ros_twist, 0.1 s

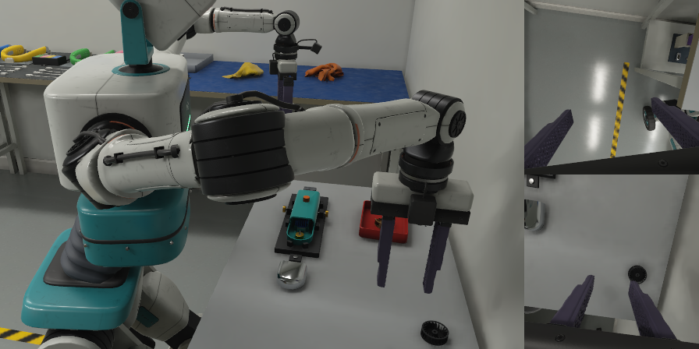R 487 -299 922, -1 0 -100, 96 -27 -1, 57. L 388 454 940, 0 0 -100, 0 -100 0, 128. Base. Camera 224 -868 1373, 7 90 -43, 100 -7 1

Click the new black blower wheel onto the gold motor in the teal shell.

right_twist: {linear: {x: 0.114, y: -0.030, z: -0.093}, angular: {x: 0.00, y: 0.00, z: 0.00}}
right_gripper: {position: 0.057}
left_twist: {linear: {x: 0.000, y: 0.000, z: 0.000}, angular: {x: 0.00, y: 0.00, z: 0.00}}
left_gripper: {position: 0.128}
cmd_vel: {linear: {x: 0.000, y: 0.000}, angular: {z: 0.00}}
